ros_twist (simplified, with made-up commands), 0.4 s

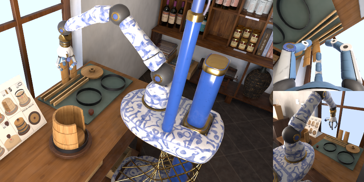R 634 32 224, 10 -3 -99, 92 38 8, 43, tips 0 -30 147, 25 15 146, -25 15 146. Base. Camera -247 978 1049, 32 -73 -61, -88 -47 10

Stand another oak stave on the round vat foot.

twist: {linear: {x: 0.189, y: -0.154, z: -0.011}, angular: {x: -0.13, y: -0.11, z: -0.81}}
gripper: {position: 0.043}
thumb: {thumb_x: 0.000, thumb_y: 0.000, thumb_z: 0.000}
index: {index_x: 0.000, index_y: 0.000, index_z: 0.000}
middle: {middle_x: 0.000, middle_y: 0.000, middle_z: 0.000}
cmd_vel: {linear: {x: 0.000, y: 0.000}, angular: {z: 0.000}}
